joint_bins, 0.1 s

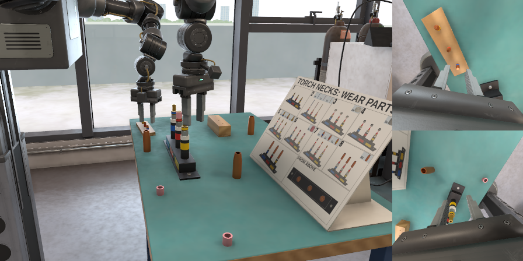R joints 103 23 -118 122 -64 -2 60, 429 -171 178, 0 0 -100, -81 -58 0, 42. L joints 85 37 -126 129 -60 -27 -126, 343 260 59, 1 0 -100, 85 -53 1, 36. Torso joints 833. Base. Camera 240 -972 414, 23 92 -31, 97 -24 1

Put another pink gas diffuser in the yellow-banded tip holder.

126 141 124 128 128 124 115 97 128 128 128 128 128 128 128 84 128 128 128 128
